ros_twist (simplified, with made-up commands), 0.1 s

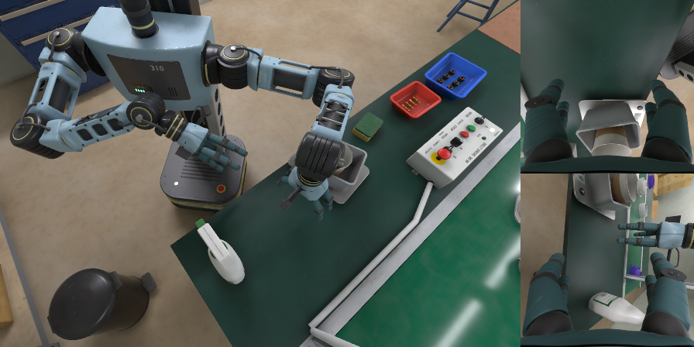R 337 262 165, 17 83 -53, 35 46 82, 112, tips 19 -66 131, 19 66 131, -19 66 131, -19 -66 131. L 392 460 127, -7 5 -100, -61 -80 0, 112, tips 19 66 131, 19 -66 131, -19 -66 131, -19 67 131. Camera 650 366 723, -46 -4 -89, -11 99 2

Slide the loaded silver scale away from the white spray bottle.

finished: true
